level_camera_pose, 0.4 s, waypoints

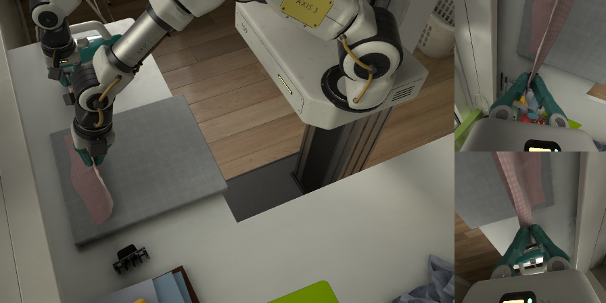R -369 718 701, -8 100 -3, -91 -8 -40, 1. L -269 713 475, -23 97 -10, 89 25 39, 1. Camera 956, 1 82 57, 100 -1 0
R408680425492600497409492460001 L433678369477597490589525539001

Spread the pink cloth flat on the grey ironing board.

R421696431498600499408498460000 L446695374486599494591516539000
